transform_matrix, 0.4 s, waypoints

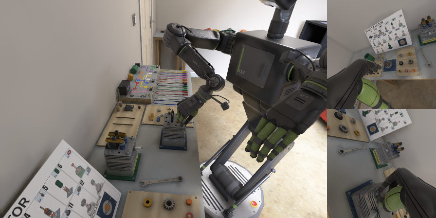R 407 -18 131, 2 -25 -97, 100 4 1, 0, tips 15 36 124, 16 59 125, 7 44 67, -10 40 59, -21 39 54. L 405 345 339, 0 0 -100, -100 0 0, 96, tips 15 12 123, 21 -106 124, 4 -106 125, -13 -107 122, -28 -104 102. Base. Camera 780 530 652, -36 -74 -56, -90 43 2
right matrix: -0.035 0.999 0.024 0.407 0.967 0.040 -0.252 -0.018 -0.253 0.014 -0.967 0.131; gripper: 0.000; thumb: 0.015 0.036 0.124; index: 0.016 0.059 0.125; middle: 0.007 0.044 0.067; ring: -0.010 0.040 0.059; little: -0.021 0.039 0.054
left matrix: 0.001 -1.000 -0.002 0.405 -1.000 -0.001 -0.002 0.345 0.002 0.002 -1.000 0.339; gripper: 0.096; thumb: 0.015 0.012 0.123; index: 0.021 -0.106 0.124; middle: 0.004 -0.106 0.125; ring: -0.013 -0.107 0.122; little: -0.028 -0.104 0.102
base: 0.000 0.000 0.000

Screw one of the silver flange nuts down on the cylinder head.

right matrix: 0.654 0.738 -0.164 0.407 0.710 -0.674 -0.203 -0.019 -0.260 0.016 -0.966 0.131; thumb: 0.017 0.048 0.120; index: 0.017 0.047 0.121; middle: 0.007 0.044 0.064; ring: -0.010 0.041 0.058; little: -0.021 0.040 0.051
left matrix: 0.001 -1.000 -0.003 0.405 -1.000 -0.001 -0.003 0.345 0.003 0.003 -1.000 0.339
